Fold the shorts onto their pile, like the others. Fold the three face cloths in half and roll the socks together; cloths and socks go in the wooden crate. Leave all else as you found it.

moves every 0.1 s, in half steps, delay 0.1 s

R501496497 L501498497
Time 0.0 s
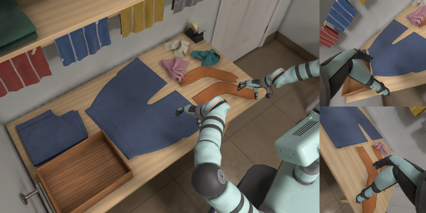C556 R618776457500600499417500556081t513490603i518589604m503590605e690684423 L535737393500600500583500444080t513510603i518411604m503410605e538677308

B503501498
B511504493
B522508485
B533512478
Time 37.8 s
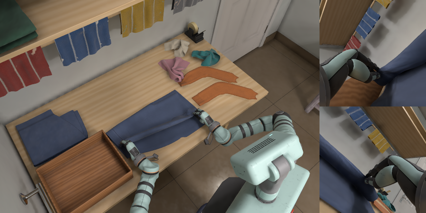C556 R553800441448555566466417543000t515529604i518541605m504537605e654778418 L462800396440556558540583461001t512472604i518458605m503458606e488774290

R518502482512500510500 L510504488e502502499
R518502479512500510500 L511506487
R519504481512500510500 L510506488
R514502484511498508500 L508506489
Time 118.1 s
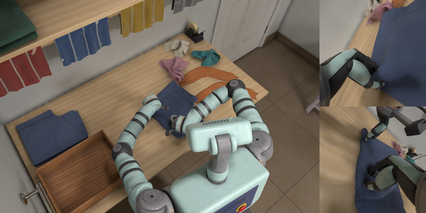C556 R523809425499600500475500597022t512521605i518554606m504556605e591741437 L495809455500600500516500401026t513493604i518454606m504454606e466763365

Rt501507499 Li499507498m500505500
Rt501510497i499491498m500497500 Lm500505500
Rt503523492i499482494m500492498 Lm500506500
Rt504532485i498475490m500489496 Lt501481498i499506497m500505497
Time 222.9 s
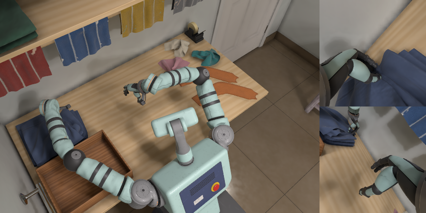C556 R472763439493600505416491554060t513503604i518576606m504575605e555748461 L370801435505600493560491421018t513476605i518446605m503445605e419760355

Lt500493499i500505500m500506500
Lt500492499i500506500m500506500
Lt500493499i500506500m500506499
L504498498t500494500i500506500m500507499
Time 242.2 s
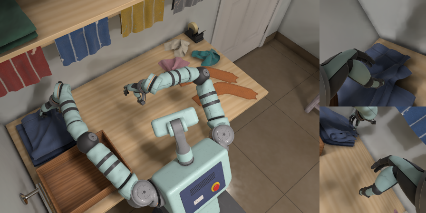C556 R472763439493600505416491554060t513503604i518576606m504575605e555748461 L366790433492598516589500546047t513490604i518431605m504431605e431754372

hold
hold
hold
L506496495
L505498493
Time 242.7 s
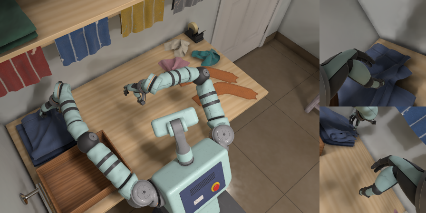C556 R472763439493600505416491554060t513503604i518576606m504575605e555748461 L366790433492598515589500546048t513491604i517431605m504431605e432754373

L505498493
hold
hold
L516490487t500498500i500502500m500502500
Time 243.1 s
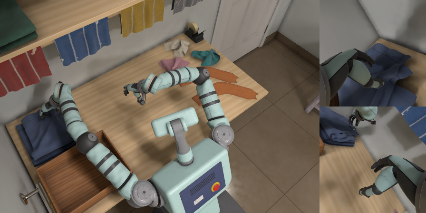C556 R472763439493600505416491554060t513503604i518576606m504575605e555748461 L366790432492598515589500546048t513491604i517431605m504431605e431754372

L527486479497500499500t500494500i500503500m500501500
L534484473496500497500t500498500i500502500m500501500e498472479
L537486472496500497500m500501500
L543488471496500497500
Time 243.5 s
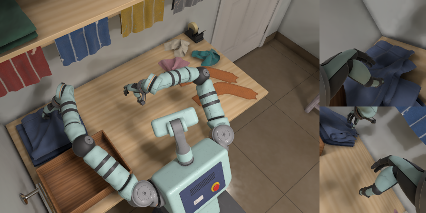C556 R472763439493600505416491554060t513503604i518576606m504575605e555747461 L372788428493599514589500546043t513488604i517433605m504432605e430748365

L544490468495500496500t500501500
L546494467494500497500
L547496469494500497500
L546502471493500495500
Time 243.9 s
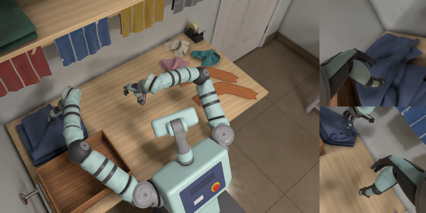C556 R472763439493600505416491554060t513503604i518576606m504575605e555748461 L381787421494599510589500546043t513489604i517433605m504432605e428741356

L545508474493498495500
L542514476494498497500e492506489
L538516478494500497500
L531516482
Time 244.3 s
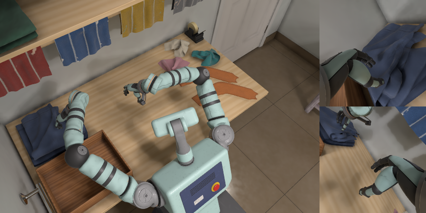C556 R472763439493600505416491554060t513503604i518576606m504575605e555748461 L390790416497600506589500546043t513489604i517433605m504432605e428738350

L527514486496500497500
L518508491
hold
hold
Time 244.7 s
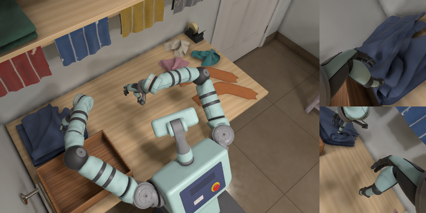C556 R472763439493600505416491554060t513503604i518576606m504575605e555748461 L395793413498600504589500546043t513489604i517433605m504432605e427738348

hold
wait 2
L501496502
hold
hold
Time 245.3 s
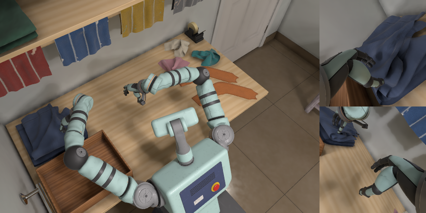C556 R472763439493600505416491554060t513503604i518576606m504575605e555748461 L395793414498600503589500546043t513489604i517433605m504432605e427738349

hold
L502500499
L503510501
L504518503
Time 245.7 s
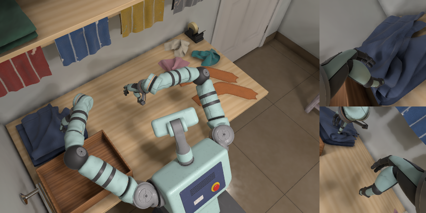C556 R472763439493600505416491554060t513503604i518576606m504575605e555748461 L395794414498600503589500546043t513489604i517433605m504432605e427738349

L506522503
L506516503
L505506502
L504500500
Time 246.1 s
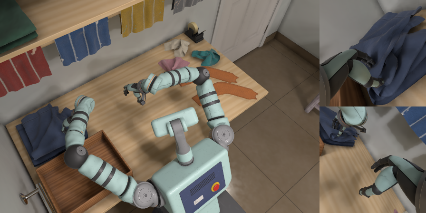C556 R472763439493600505416491554060t513503604i518576606m504575605e555748461 L395799415498600503589500546043t513489604i517433605m504432605e427740350

hold
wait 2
L503498501
hold
hold
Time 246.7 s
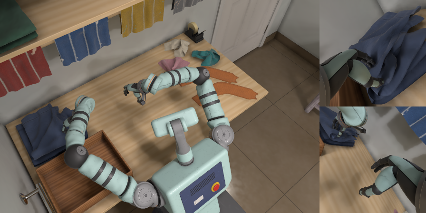C556 R472763439493600505416491554060t513503604i518576606m504575605e555748461 L395799415498600503589500546043t513489604i517433605m504432605e427740351

hold
L504498498
hold
L501498497
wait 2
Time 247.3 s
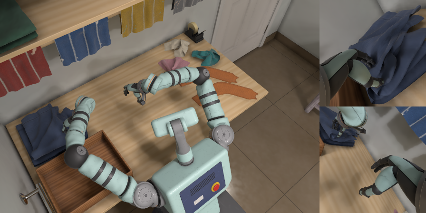C556 R472763439493600505416491554060t513503604i518576606m504575605e555748461 L395799415498600503589500546043t513489604i517433605m504432605e427740351

hold
Lt500495500i500505500m500505500
L502498499
Li500505500m500505500
Lt500496500i500505500m500505500
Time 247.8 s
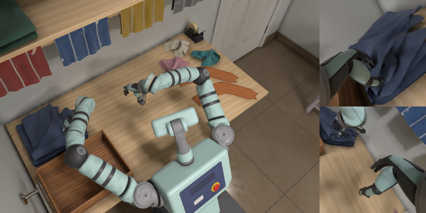C556 R472763439493600505416491554060t513503604i518576606m504575605e555748461 L395800415498600503589500546036t513485604i517437605m504436605e426740351

L504498500t500496500m500505500
L504500500t500496500i500505500m500505500
Lt500496500i500505500m500505500
Lt500496500i500505500m500505500
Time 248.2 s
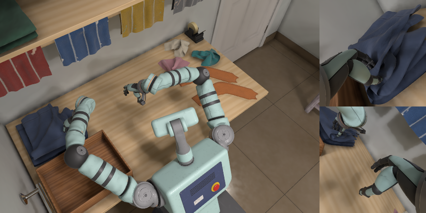C556 R472763439493600505416491554060t513503604i518576606m504575605e555748461 L395800415498600503589500546027t513481605i517442605m504441605e426740351

L502498499t500496500i500505500m500506500
Lt500495500i500505500m500506500
L502500499t500495500i500505500m500506500
Lt500495500i500506500m500506499
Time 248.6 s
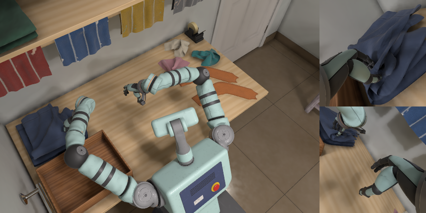C556 R472763439493600505416491554060t513503604i518576606m504575605e555748461 L395800415498600503589500546018t513477605i517447606m503446606e426740351

Lt500495500i500506500m500507499
Lt500494500i500506500
L504500498t499494500i500507500m500506500
Lt499493499i500507499m500507499
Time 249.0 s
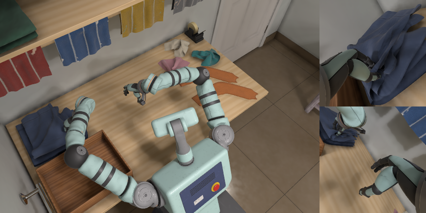C556 R472763439493600505416491554060t513503604i518576606m504575605e555748461 L395800415498600503589500546009t513473605i517453606m503450606e426740351

Li500508498m500502499
Lt500490497i500507498m500505498
Lt502477491i499514494m501509496
Lt504466483i497522488m501513493
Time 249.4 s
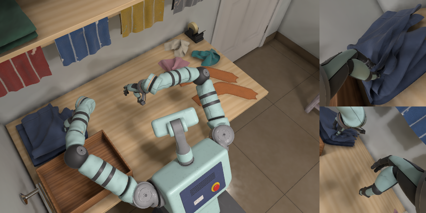C556 R472763439493600505416491554060t513503604i518576606m504575605e555748461 L395800415498600503589500546005t513471605i518456606m503451606e426740351

Lt505464480i496524487m501514493
Lt504464480m500514493
hold
hold
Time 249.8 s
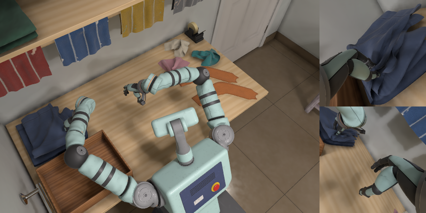C556 R472763439493600505416491554060t513503604i518576606m504575605e555748461 L395800415498600504589500546001t512470605i518457606m504454605e426740351

hold
L504492495
L506484495i497525486
L508482494
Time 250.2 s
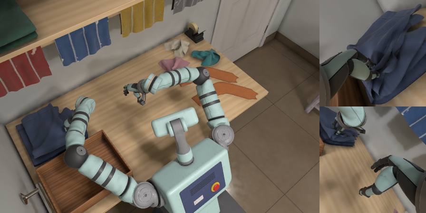C556 R472763439493600505416491554060t513503604i518576606m504575605e555748461 L396800415498600503589500546001t512470605i518457606m502455605e426740350

L509482491
L510486488
L510490486
L514494484t505464480
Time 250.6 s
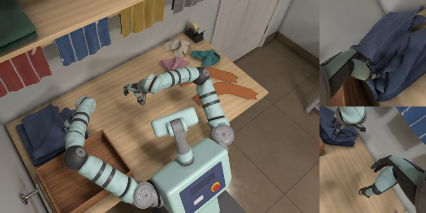C556 R472763439493600505416491554060t513503604i518576606m504575605e555748461 L397797413498600504589500546001t512470605i518457606m502455605e427738348

L518496482
L517494480
L517494480
L518496482
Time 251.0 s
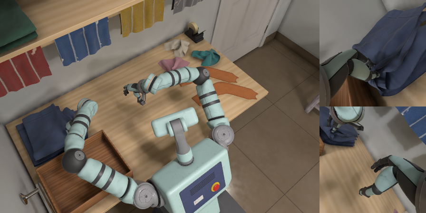C556 R472763439493600505416491554060t513503604i518576606m504575605e555748461 L400797409498600504589500546001t512469605i518457606m502455605e427737345

L514496484
L510496488
hold
hold
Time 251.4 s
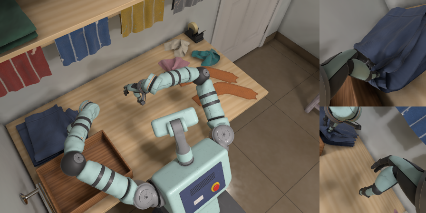C556 R472763439493600505416491554060t513503604i518576606m504575605e555748461 L402797406498600504589500546001t512469605i518457606m502455605e426736342

hold
L502502499
L499510498
L499512498
L499510498
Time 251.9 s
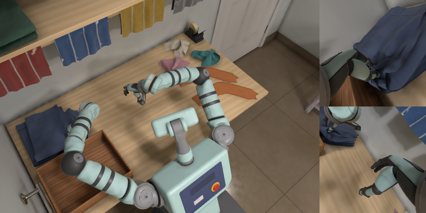C556 R472763439493600505416491554060t513503604i518576606m504575605e555748461 L402798406498600504589500546001t512469605i518457606m502455605e426736342

L499506498
hold
hold
hold
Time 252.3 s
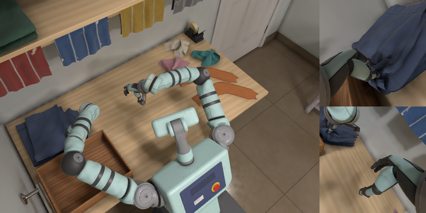C556 R472763439493600505416491554060t513503604i518576606m504575605e555748461 L401800406498600504589500546001t512470605i518457606m502455605e426737342

L502498499
hold
L501498497
hold
Lt505466482i497523488m502510494
Lt503482492i499507496m501499498
Lt501507499i500487500m501485500
Lt500519500i500477500m501483500
Lt500523500i500477499m502483500
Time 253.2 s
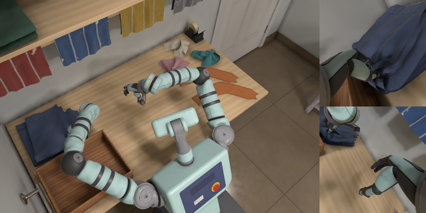C556 R472763439493600505416491554060t513503604i518576606m504575605e555748461 L401799406498600504589500546004t513469604i518454606m502450605e426737342

Lt500519500m501488500
Lt500507499i500494499
Lt500501500m500497500
Lt500498500
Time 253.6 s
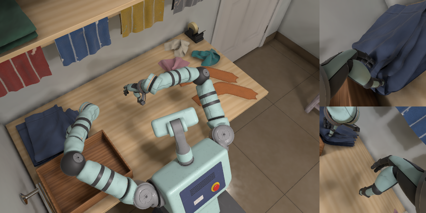C556 R472763439493600505416491554060t513503604i518576606m504575605e555748461 L401800406498600503589500546046t513491604i518432605m504433605e426737342

hold
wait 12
L504478498500502500500
L504460500
L504446500500504500500e502498499
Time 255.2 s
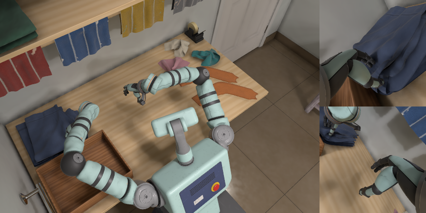C556 R472763439493600505416491554060t513503604i518576606m504575605e555748461 L401797406498600504589500545044t513489604i518432605m504432605e426737342

L504436498498506501500e498500496
L501432497499512498500
L498428496500518496500
L493426495499520494500
